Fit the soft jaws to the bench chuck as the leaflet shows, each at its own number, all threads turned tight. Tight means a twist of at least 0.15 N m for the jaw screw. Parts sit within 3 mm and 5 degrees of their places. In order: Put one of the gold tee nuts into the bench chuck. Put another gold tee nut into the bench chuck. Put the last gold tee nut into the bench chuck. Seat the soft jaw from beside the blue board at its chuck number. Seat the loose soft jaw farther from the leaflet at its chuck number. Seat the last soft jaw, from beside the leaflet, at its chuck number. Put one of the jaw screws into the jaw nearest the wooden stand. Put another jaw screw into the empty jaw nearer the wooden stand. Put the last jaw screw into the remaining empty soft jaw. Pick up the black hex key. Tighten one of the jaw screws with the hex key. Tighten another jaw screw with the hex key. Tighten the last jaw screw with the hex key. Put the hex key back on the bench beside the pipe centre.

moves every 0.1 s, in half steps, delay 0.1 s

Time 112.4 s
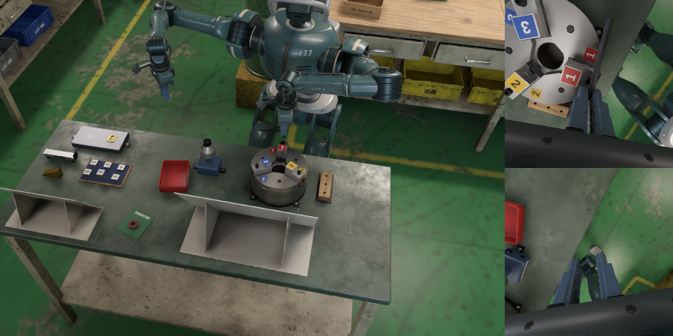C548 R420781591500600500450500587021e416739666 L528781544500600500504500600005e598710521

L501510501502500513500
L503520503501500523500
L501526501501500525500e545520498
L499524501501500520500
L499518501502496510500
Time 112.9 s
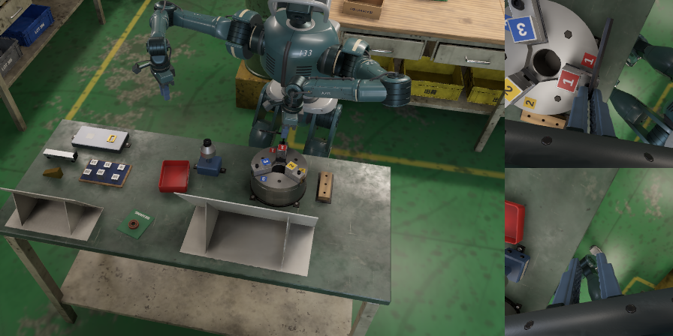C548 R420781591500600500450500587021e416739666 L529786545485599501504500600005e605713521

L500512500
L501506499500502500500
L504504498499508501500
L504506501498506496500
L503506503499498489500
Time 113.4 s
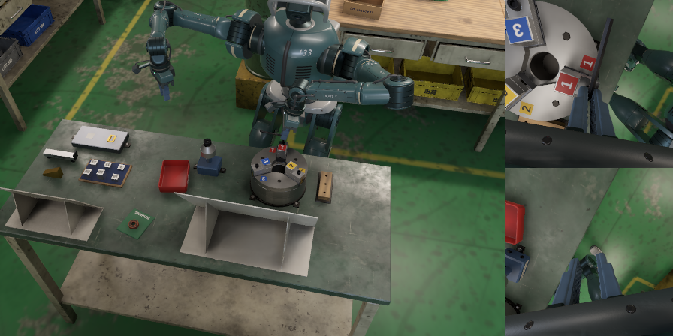C548 R420781591500600500450500587021e416739666 L529788545482598501506500600005e607715520

R499500499 L497506500500490479500
L494506497502488474500
L494504500499502480500
L496502502499518489500
L499502501498512496500
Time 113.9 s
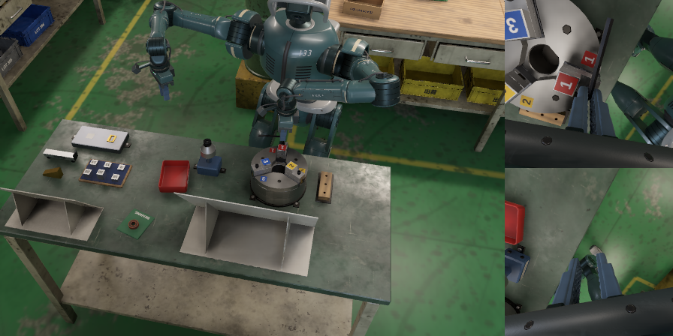C548 R420781591500600500450500587021e416739666 L528789545499600500504500600005e597713520

L500504500500496500500
L500506500
hold
hold
L499496499
R500500500 L499488499500494500500
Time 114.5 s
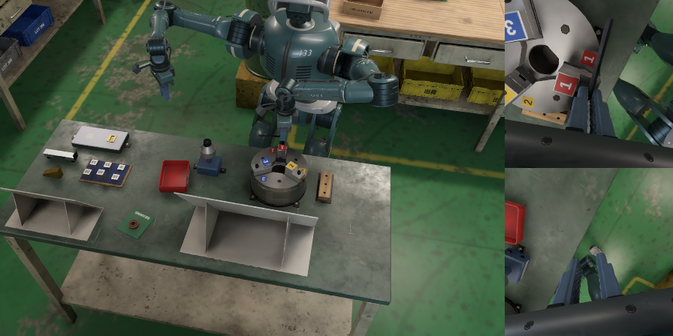C548 R420781591500600500450500587021e416739666 L528789545500600500504500600005e596713520

L499488499500470500500e500484508
L499494499500446500500e499480510
L500498497500432500500
L503500497500434500500
L501506499500460500500
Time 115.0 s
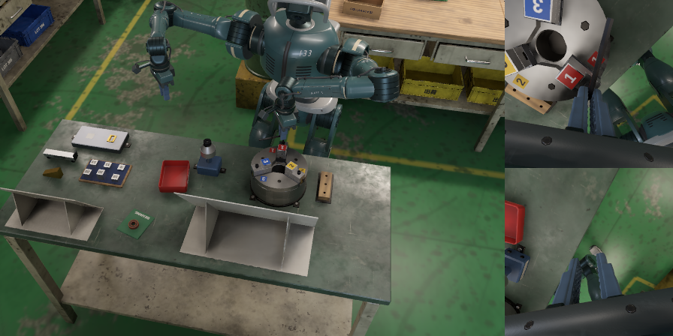C548 R420781591500600500450500587021e416739666 L528787544499600500465500594005e596710522

L500508500500486500500
L500510500
L500512500
hold
L500512500501500499500
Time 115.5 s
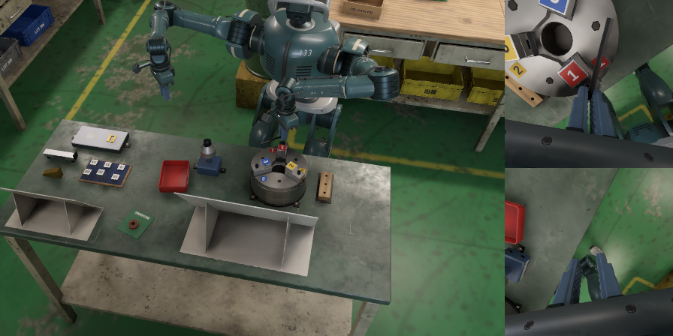C548 R420781591500600500450500587021e416739666 L528787544499600500454500589005e596709522

hold
hold
L500504500
L500496500500506503500
L501494501501530511500e524502500
L503494503498556520500
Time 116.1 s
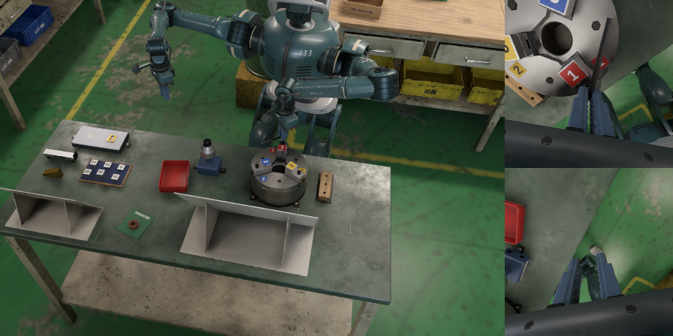C548 R420781591500600500450500587021e416739666 L528787544500600500455499589005e596709522

L503496503494568524500
L501500501493564523500
L501504501495538514500
L500506500500510506500
L501504499500504500500
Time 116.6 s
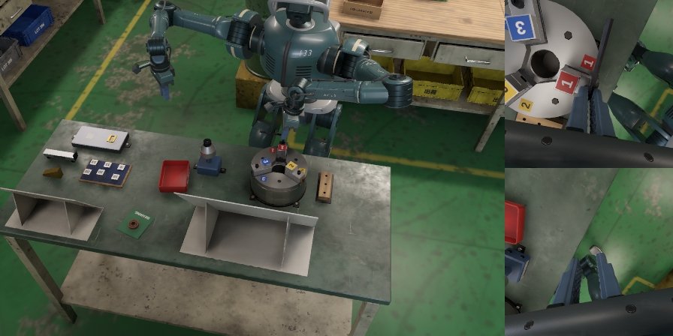C548 R420781591500600500450500587021e416739666 L529787545482598501502500600005e607714521

L503502497499508499500
L504502501498504496500
L502502504500496492500
L497504503501490482500
L494502497500488476500
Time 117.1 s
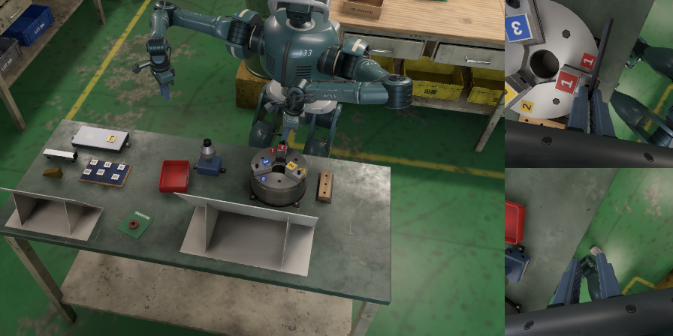C548 R420781591500600500450500587021e416739666 L529788545485599501505500600005e606714520

L494502497500502479500
L496502502498518487500e470492500
L499504501498512496500
L500506500499496499500
hold
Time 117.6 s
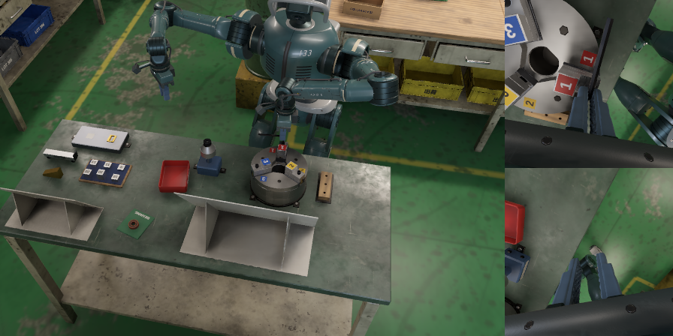C548 R420781591500600500450500587021e416739666 L528788545500600500507500600005e595712520

hold
hold
L500502500501500501513
hold
hold
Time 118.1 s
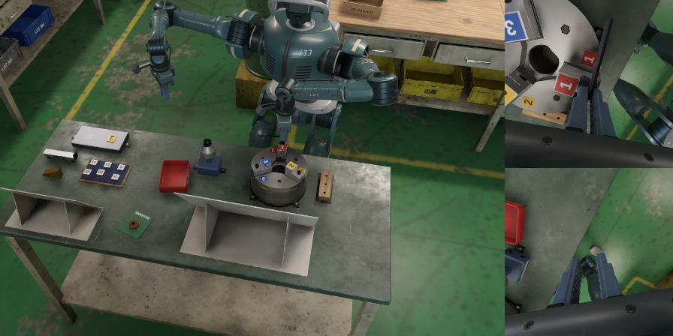C548 R420781591500600500450500587021e416739666 L528789545500600500504500600011e595712520

hold
L500492500
L499478499
L495470487
L492476471
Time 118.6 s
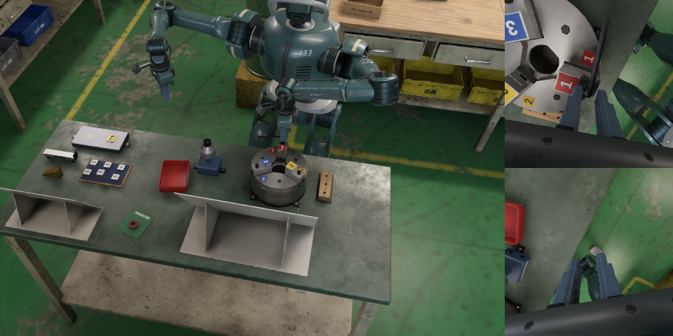C548 R420781591500600500450500587021e416739666 L528787545500600501504499600018e596712520

L487490458499500499482
L481504453e493506496
L480516466500500500500e484506497
L480522492
L478522515
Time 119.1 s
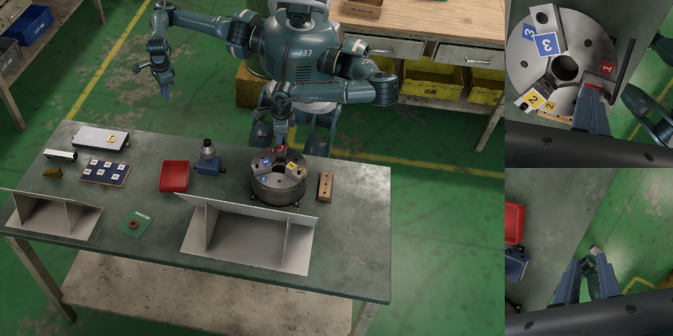C548 R420781591500600500450500587021e416739666 L524785535500600500504500600000e595712520

L476514527
L478508536500500500500
L484502545
L495500553500496500500
L511500562500488500500
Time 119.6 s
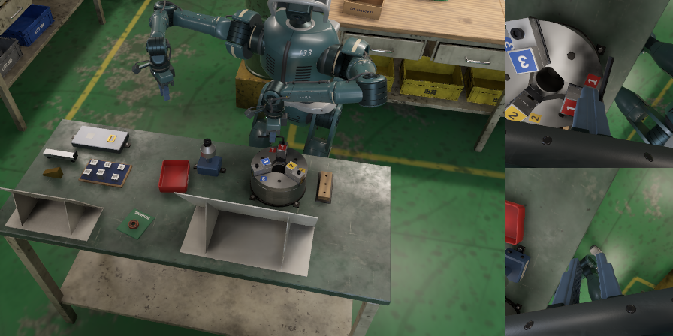C548 R420781591500600500450500587021e416739666 L519789543500600500504500600000e587713520

L537500561500482500500e508478510
L567500548500482500500e540476509
L583498516500482500500e572488504
L585500480501482499500e596502501
L567502447501482499500
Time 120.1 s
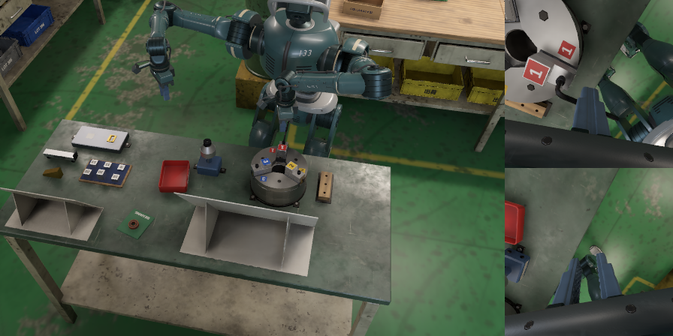C548 R420781591500600500450500587021e416739666 L531789555500600500490500599000e593708522

L536502422500482500500
L496500415500482500500
L460500423501482499500
L431502451500482497500
L413502486499482499500e408488494
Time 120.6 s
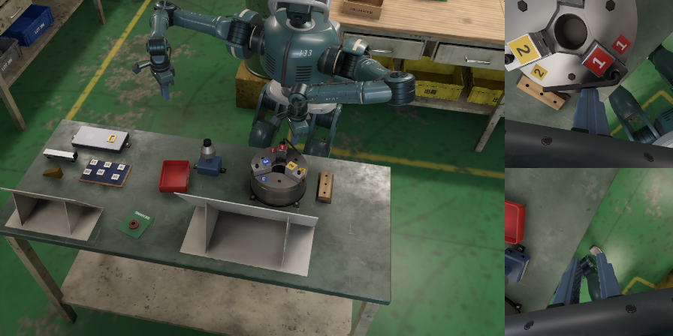C548 R420781591500600500450500587021e416739666 L536789537500600501473499596000e606713521

L416500527499482501500
L436498561499482501500
L471500582500482500500
L511500586500482500500e475472515
L547500573501482501500e513472515
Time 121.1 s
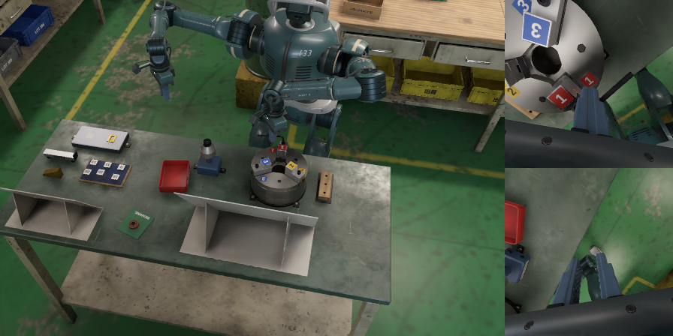C548 R420781591500600500450500587021e416739666 L519789545500600500458500591000e585709522

L577500543500482500500
L588500504500482500500
L580500465500482500500
L554500435500482500500
L520500416500482500500e558518499
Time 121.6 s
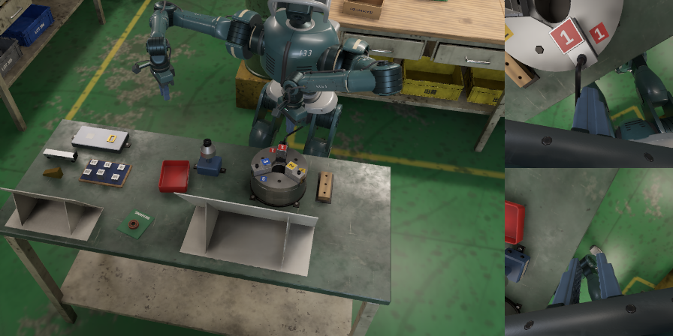C548 R420781591500600500450500587021e416739666 L537789552499600500443500582000e600706524

L482502416501482499500e507510495
L447502430500482497500
L422502464499482499500
L411500503500482500500
L424500542500482500500
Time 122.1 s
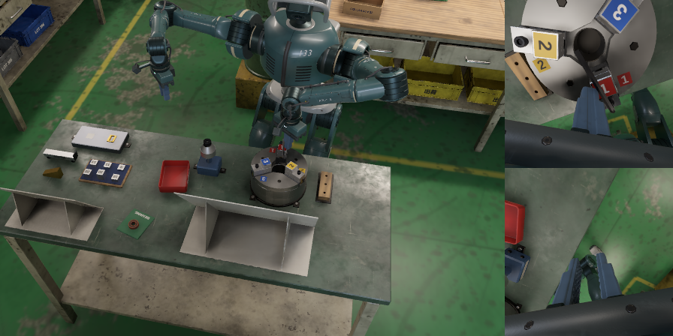C548 R420781591500600500450500587021e416739666 L530789534500600501430500571000e599709522

L450500570499482501500e427478515
L486500584499482501500e456470519
L527498584500482500500e491470519
L561500564501482501500e529474513
L584500530501482501500
